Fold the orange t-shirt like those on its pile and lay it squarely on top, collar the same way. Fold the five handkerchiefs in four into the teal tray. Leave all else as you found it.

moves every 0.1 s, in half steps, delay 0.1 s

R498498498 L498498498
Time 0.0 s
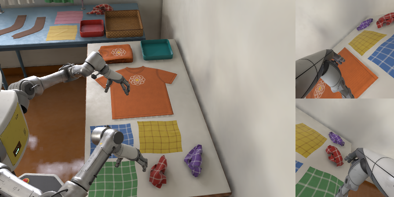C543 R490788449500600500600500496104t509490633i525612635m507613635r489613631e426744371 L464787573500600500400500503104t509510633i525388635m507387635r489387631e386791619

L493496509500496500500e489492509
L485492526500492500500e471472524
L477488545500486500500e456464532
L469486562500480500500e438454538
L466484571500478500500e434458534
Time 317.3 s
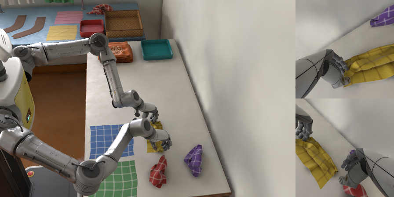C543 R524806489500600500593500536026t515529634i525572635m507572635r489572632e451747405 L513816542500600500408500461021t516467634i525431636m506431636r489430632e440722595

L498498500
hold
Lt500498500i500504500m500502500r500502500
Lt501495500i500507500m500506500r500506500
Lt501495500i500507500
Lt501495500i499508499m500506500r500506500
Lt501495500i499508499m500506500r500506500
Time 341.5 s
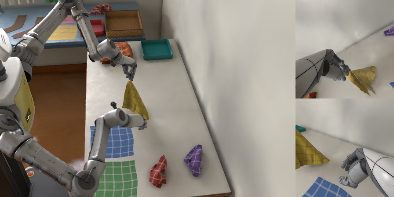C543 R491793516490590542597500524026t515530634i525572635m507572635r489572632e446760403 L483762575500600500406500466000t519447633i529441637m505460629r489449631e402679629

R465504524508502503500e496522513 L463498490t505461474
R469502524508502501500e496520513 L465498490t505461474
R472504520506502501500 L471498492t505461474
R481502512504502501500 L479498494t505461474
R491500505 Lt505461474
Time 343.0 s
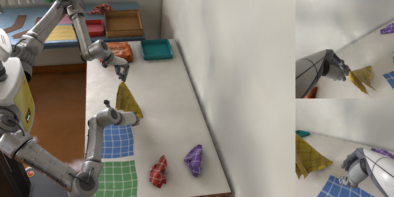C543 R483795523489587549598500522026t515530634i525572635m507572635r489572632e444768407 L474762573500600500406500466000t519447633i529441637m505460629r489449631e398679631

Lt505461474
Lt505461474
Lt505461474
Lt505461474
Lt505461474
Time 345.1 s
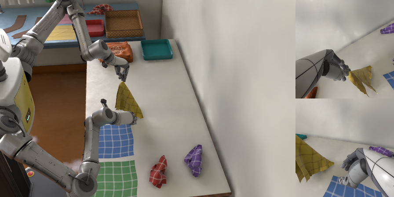C543 R478795527495583555599499510028t515529634i525573635m507573635r489573632e440777412 L473762573500600500406500466000t519447633i529441637m505460629r489449631e398679631

R469502526510522499500 Lt505461474
R471500528510522499500e483538544 Lt505461474
R471500528510522501500e484536546 Lt505461474
R471500528512522501500e480536549 Lt505461474
R473502529512522499500 Lt505461474
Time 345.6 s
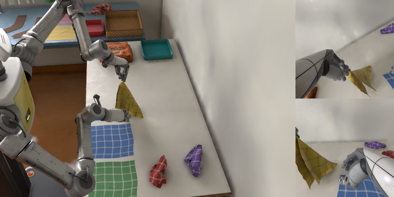C543 R471795534506578562600499491028t515529634i525573635m507573635r489573632e436786422 L473762573500600500406500466000t519447633i529441637m505460629r489449631e398679631

R476502531510522499500 Lt505461474
R476504533508522499500 Lt505461474
R476510535508524497500 Lt505461474
R478514537510524497500e475526561 Lt505461474
R479518539510522497500e475522559 Lt505461474
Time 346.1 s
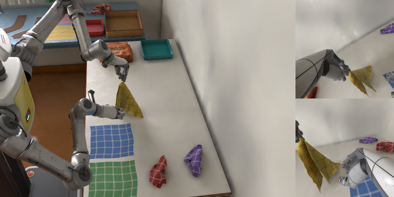C543 R466796543521572566595500470028t515529634i525573635m507573635r489573632e429796438 L473762573500600500406500466000t519447633i529441637m505460629r489449631e398679631

R482518534508520497500e474520554 Lt505461474
R487516528506516497500e479514543 Lt505461474
R492508517504510498500 Lt505461474
R495502505 Lt505461474
Lt505461474
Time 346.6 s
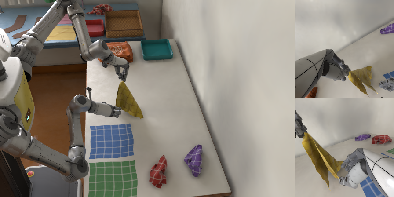C543 R463800552534567566589500454028t515529634i525573635m507573635r489573632e423800450 L473762573500600500406500466000t519447633i529441637m505460629r489449631e398679631

Lt505461474
Lt505461474
Lt505461474
Lt505461474
Re514488496 Lt505461474
Re543466491 Lt505461474
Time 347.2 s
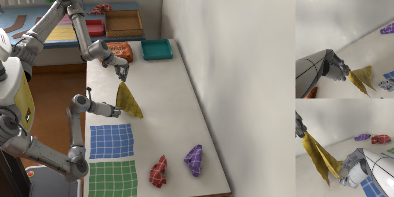C543 R462800552534567566589500454028t515529634i525573635m507573635r489573632e423800450 L473762573500600500406500466000t519447633i529441637m505460629r489449631e398679631

Re563446488 Lt505461474
R500498498e567436490 Lt505461474
Re564430494 Lt505461474
Re556434497 Lt505461474
Lt505461474
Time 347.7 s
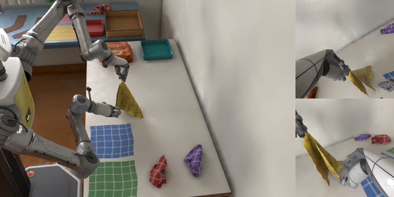C543 R462800552535566566589500454028t515529634i525573635m507573635r489573632e438787448 L474762573500600500406500466000t519447633i529441637m505460629r489449631e398679631

Lt505461474
Lt505461474
Lt505461474
Lt505461474
R500500498 Lt505461474
R500504502 Lt505461474
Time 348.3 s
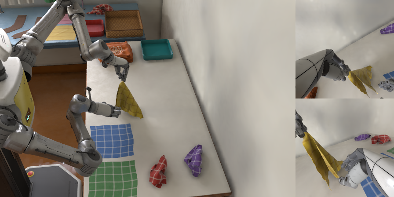C543 R462800552534567566589500454028t515529634i525573635m507573635r489573632e441782448 L473762573500600500406500466000t519447633i529441637m505460629r489449631e398679631

R503508508e491512505 Lt505461474
R505512511e485518510 Lt505461474
R508516515e485518510 Lt505461474
R508516517 Lt505461474
R508514515 Lt505461474
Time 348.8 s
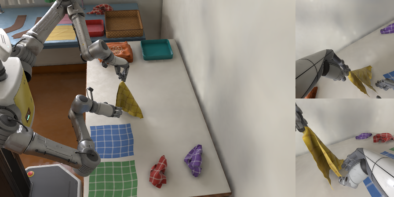C543 R465804556534567566589500454028t515529634i525573635m507573635r489573632e438786450 L473762573500600500406500466000t519447633i529441637m505460629r489449631e398679631

R505512511 Lt505461474
R503510508 Lt505461474
Lt505461474
Lt505461474
Lt505461474
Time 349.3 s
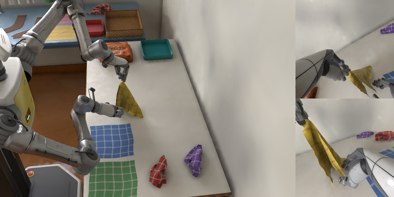C543 R466807558534567566589500454028t515529634i525573635m507573635r489573632e437786452 L473762573500600500406500466000t519447633i529441637m505460629r489449631e398679631

R500498498 Lt505461474
Lt505461474
Lt505461474
Lt505461474
R500498498 Lt505461474
Lt505461474
Lt505461474
Lt505461474
Rt500501500i500501500m500499500r500499500 Lt505461474
Rt501504500i500497500m500496500r500495500 Lt505461474
Rt501505500i500496500m500495500r500494500 Lt505461474
Rt501505500m500495500r500494500 Lt505461474
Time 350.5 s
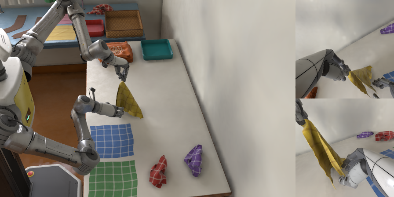C543 R466807558534567566589500454026t515530634i525573635m507572635r489572632e438786452 L473762573500600500406500466000t519447633i529441637m505460629r489449631e398679631

Rt501504500i500496500m500495500r500494500 Lt505461474
Rt501504500i500496500m500495500r500494500 Lt505461474
Rt501504500i500496500m500494500r500494499 Lt505461474
Rt501504500i500496500m500494500r500494499 Lt505461474
Rt501504500i500496500m500494500r500494500 Lt505461474
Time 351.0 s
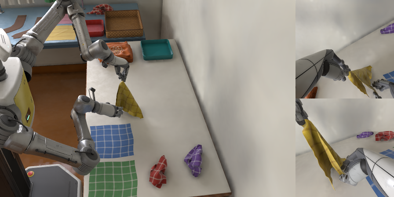C543 R466807558534567566589500454012t516537634i525566635m507563636r489562632e438786452 L473762573500600500406500466000t519447633i529441637m505460629r489449631e398679631

Rt501504500i500496500m500494499 Lt505461474
Rt501504500i500495500 Lt505461474
Rt501504500i500495500m500497500 Lt505461474
Rt501504500i500495500m500497500r500498500 Lt505461474
Rt501504500i500495500m500495500r500496500 Lt505461474
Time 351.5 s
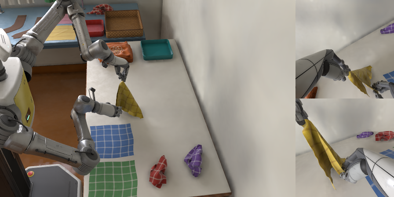C543 R466807558534567566589500454000t517543634i525559635m507556635r489556632e438786452 L473762573500600500406500466000t519447633i529441637m505460629r489449631e398679631

Rt501505500i500495500 Lt505461474
Rt501506500i500494499 Lt505461474
Rt501513496i498493497m499495497 Lt505461474
Rt504531486i495483492m499488494 Lt505461474
Rt507546474i492474487m498484491 Lt505461474
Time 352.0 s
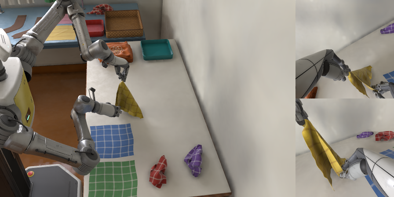C543 R466807558534567566589500454000t517544636i526555636m507554636r489552632e438786452 L473762573500600500406500466000t519447633i529441637m505460629r489449631e398679631

Rt507548470i492472485m498483490 Lt505461474
Rt507547471 Lt505461474
Rt507546471 Lt505461474
Rt507546471m499485491 Lt505461474
Rt507546471 Lt505461474
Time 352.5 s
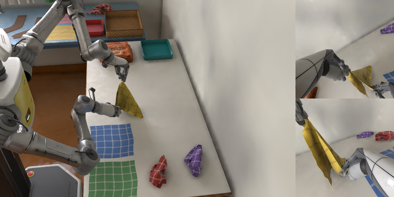C543 R466807558534567566589500454000t518547635i526555636m506551635r489552632e438786452 L473762573500600500406500466000t519447633i529441637m505460629r489449631e398679631

Rt507546471 Lt505461474
Rt507546471 Lt505461474
Rt507546471 Lt505461474
Rt507546471 Lt505461474
Rt507546471 Lt505461474
Rt507546471 Lt505461474
Rt507546471 Lt505461474
Rt507546471 Lt505461474
Rt507546471 Lt505461474
Rt507546471 Lt505461474
R499492492500498500500t507546471 L498496498500502500500t505461474
R498484486498496500500t507546471 L498494500500504500500t505461474
R500474482494494503500t507546471 L499490504500506500500t505461474
R503464477493492505500t507546471e524472479 L499488508500508500500t505461474
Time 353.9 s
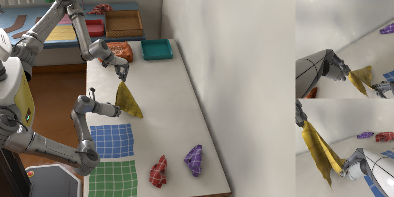C543 R466805557533568566590500455000t518547635i526555636m506551635r489552632e438786450 L473762573500600500405500468000t519447633i529441637m505460629r489449631e397679631

R505460473492490503500t507546471e529466472 L499486510500508500500t505461474
R505458473492488503500t507546471 L501488510500508500500t505461474
R507458475490488503500t507545471 L501490508500508500500t505461474
R509458477486488504500t507545471 L501490510500506500500t505461474
R509458479484486504500t507545471 L501490512500506500500t505461474
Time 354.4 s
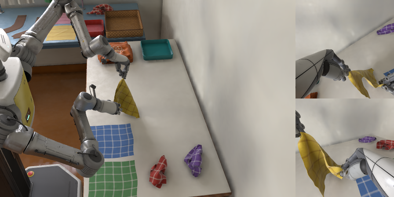C543 R467796550524574563593500464000t518547634i526555636m506551635r489552632e445778444 L474759576500600500403500475000t519447633i529441637m505460629r489449631e393679633

R514456480484484504500t507545471e530450478 L501490510500508498500t505461474
R516458480484484504500t507545472e530446478 L501492510500508498500t505461474
R517458478484484504500t507545472e528446480 L501492512500506500500t505461474
R518456480484484504500t507545472i491472485 L501492512500506500500t505461474
R518454484484484504500t507545472 L501492512500506500500t505461474
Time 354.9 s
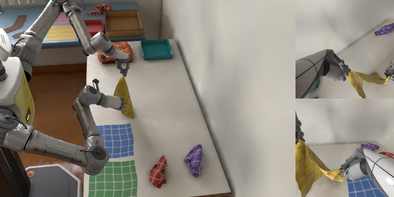C543 R471785545513583554598499478000t518547634i526555636m506551635r489552632e452765438 L475757580500600500402500481000t519447633i529441637m505460629r489449631e389679636

R519456488482486504500t507545472 L501494512500508500500t505461474
R519458492482486504500t507545472 L502494514500508500500t505461474
R518458496482484502500t507545472e520440500 L502494514500506500500t505461474
R518456498482482500500t507545472 L501494512500506500500t505461474
R518456498482482498500t507545472 L503496510500508500500t505461474
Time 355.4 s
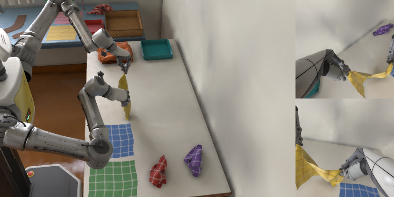C543 R476774542503591541600500493000t518548634i526556636m506551635r489552632e458750437 L476756584500600500401500488000t519447633i529441637m505460629r489449631e385680638

R516458500480484498500t506544472 L503496512500508498500t505461474
R516458502480484498500t506544472 L503496512500508498500t505462474
R516458502480484498500t506544472 L503494512500508500500t505463475
R516458502482482498500t506544472 L503496512500508500500t505465476
R518458502482482498500t506544472 L503496512500508500500t505465476i487533483
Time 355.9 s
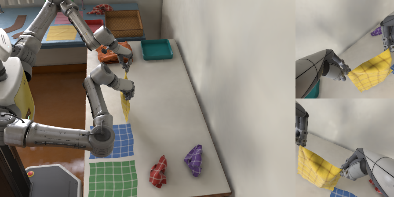C543 R481763542499597523600499509000t518548634i526556636m506551635r489552632e461735440 L478756588500600500400500495000t520443632i530440637m505460629r489449631e383680639

R516464500484486498500t506544472 L501496512500506500500t505465476
R510472501486490498500t506544472 L501496508500504500500t505465476
R504482501492492499500t506544472 L500498502t505465476
R502490498t506544472 Lt505465476
R500496496t506544472 Lt505465476
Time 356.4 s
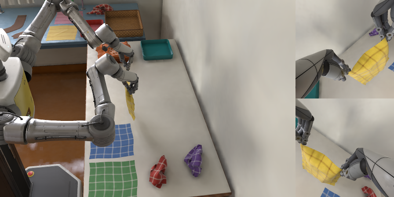C543 R485755542498600509598500521000t518548634i526556636m506551635r489552632e462725444 L479755591500600499400500500000t520443631i530440637m505460629r489449631e381681640

Rt506544472 Lt505465476
Rt506544472 L498498498t505465476
Rt506544472 Lt505465476
Rt506544472 Lt505465476
R498500496t506544472 Lt505465476
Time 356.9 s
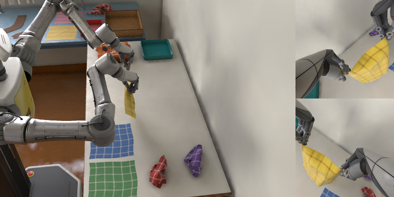C543 R485755542498600509598500522000t518548634i526556636m506550635r489552632e462725444 L479755591500600500400500500000t520443631i530440637m505460629r489449631e381681640

Rt506544472 Lt505465476
Rt506544472 Lt505465476
R498498498t506544472 Lt505465476
Rt506544472e500494500 L498498498500502500500t505465476
Rt506544472 Lt505465476
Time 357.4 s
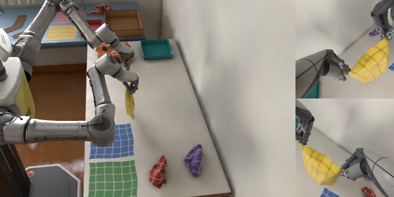C543 R485755542498600509598500522000t518548634i526556636m506550635r489552632e462725444 L479755591500600500400500500000t520443631i530440637m505460629r489449631e381681640

Rt506544472 Lt505465476
Rt506544472 Lt505465476
Rt506544472 Lt505465476
Rt506544472 Lt505465476
R498508498498500498500t506544472 L498506502t505465476
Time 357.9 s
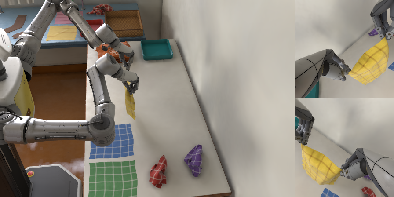C543 R485755542498600509598500522000t518548634i526556636m506550635r489552632e462724444 L479755591499600499400499501000t520443632i530440637m505460629r489449631e381681640

R500520498496500499500t506544472 L499518506502498498500t505465476
R504530500494500499500t506544472 L501530510t505465476
R508536501492500497500t506544472 L505534511500498500500t505465476e516512498
R516534500494500497500t506544472 L511532511500498500500t505465476e522510495
R522528499t506544472 L519526508t505465476e524510495
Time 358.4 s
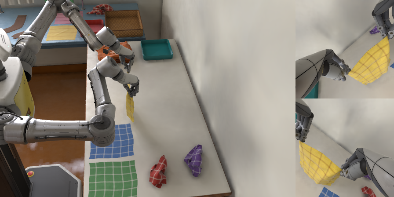C543 R487763543499600504598500522000t518548634i526556636m506550635r489552632e462727446 L480762594500600500400500499000t520443631i530440637m505460629r489449631e384684640

R530522500t506544472 L527524503t505465476
R536520502500500500500t506544472 L536522502t505465476
R538520501t506544472 L541518503t505465476
R539520503t506544472 L539520503t505465476
R537518504t506544472 L537518504t505465476
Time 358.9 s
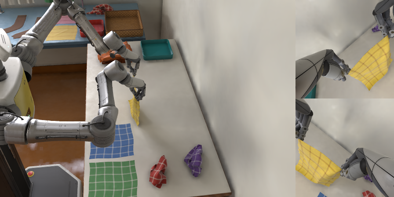C543 R495769543499600503598500522000t518548634i526556636m506551635r489552632e462730447 L488769595500600500400500499000t520443631i530440637m505460629r489449631e391686638

R536518502t506544472 L537518504t505465476
R534518502t506544472 L536518502t505465476
R534518502t506544472e499504512 L536518502t505465476e538512481
R534520502t506544472 L535520504t505465476e536512481
R534520502t506544472 L532520502t505465476e536514481
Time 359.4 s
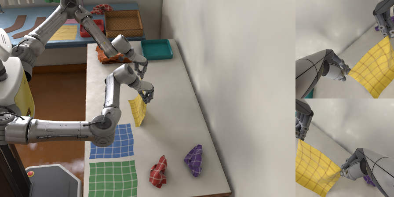C543 R507776545499600503598501522000t518548634i526556636m506551635r489552632e461732451 L500775596500600500400500499000t520443631i530440637m505460629r489449631e402689633

R532522502t506544472 L532522502t505465476
R531524502t506544472 L531524502t505465476
R531526502t506544472 L531528502t505465476
R531526502t506544472 L529526503t505465476
R522524501t506544472 L522524501t505465476
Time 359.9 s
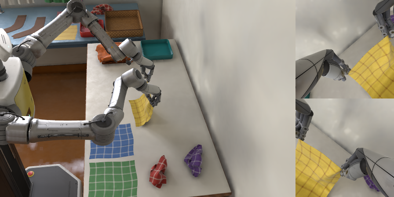C543 R516782546499600503598500522000t518548634i526556636m506551635r489552632e461735454 L509782598500600500400500499000t520443631i530440637m505460629r489449631e408693630

R516518498t506544472 L516516500t505465476
R508508497t506544472 L508508499t505465476
R500500498t506544472 Lt505465476
Rt506544472 Lt505465476
Rt506544472 Lt505465476
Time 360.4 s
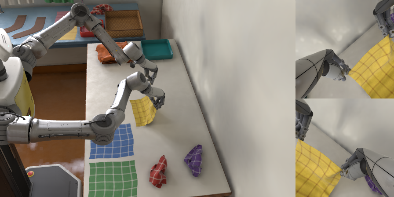C543 R520786547499600503598500522000t518548634i526556636m506550635r489552632e460737456 L513786598500600500400500499000t520443631i530440637m505460629r489449631e412697628

Rt506544472 Lt505465476
Rt506544472 Lt505465476
Rt506544472 Lt505465476
Rt506544472 Lt505465476
Rt506544472 Lt505465476
Rt506544472 Lt505465476
R500500498t506544472 L498500498t505465476
R503508496498498500500t506544472 L496508500500498500500t505465476
R507518495t506544472 L494520501t505465476
R507528495498496498500t506544472 L490528501500498500500t505465476
